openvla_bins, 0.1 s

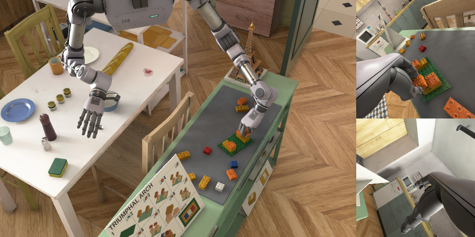R -336 53 1568, -28 96 8, 18 13 -97, 96, tips 15 -12 123, 26 105 124, 5 106 125, -16 106 122, -40 102 103. L 337 63 1978, 2 69 72, 77 -47 43, 25, tips 14 -27 124, 22 -67 125, 5 -67 125, -12 -43 56, -28 -40 50. Base. Camera 2356, -3 -69 -72

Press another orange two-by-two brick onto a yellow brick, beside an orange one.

128 128 128 128 128 128 255 128 128 128 128 128 128 128 128 128 128 128 128 128 128 128 128 129 129 128 128 128 27 128 128 128 128 128 128 128 128 128 128 128 128 128 128 128 128 128 128
